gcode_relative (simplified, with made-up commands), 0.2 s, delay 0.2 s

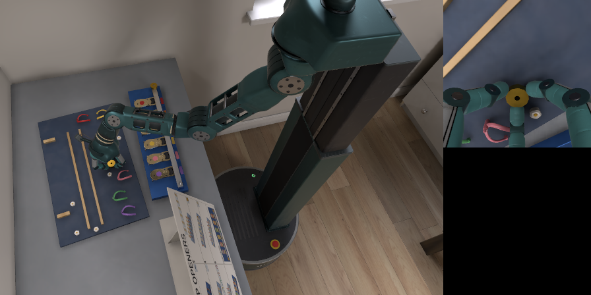R 581 -110 27, 0 0 -100, -89 -46 0, 24, tips 0 -20 152, 18 11 152, -17 10 152. Base. Camera 419 488 1135, -19 -46 -87, -97 24 9

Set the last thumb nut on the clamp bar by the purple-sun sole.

G91 G1 X0.0 Y0.0 Z0.0 A0.0 B0.0 C0.0 S6.6
